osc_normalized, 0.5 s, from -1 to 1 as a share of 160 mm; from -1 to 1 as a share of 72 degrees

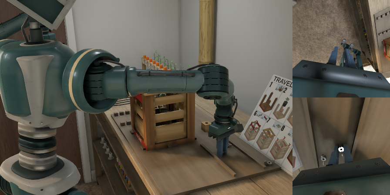R 472 -415 26, 0 1 -100, -97 26 0, 16. L 315 380 328, 0 -1 -100, 30 -96 0, 22. Base. Camera -556 -861 638, 75 58 -33, 60 -80 -4

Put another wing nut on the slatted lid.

[-0.004, 0.011, 0.174, 0.000, 0.000, 0.017, 0.99, 0.000, 0.000, 0.000, 0.000, 0.000, 0.000, 0.59, 0.000, 0.000, 0.000]
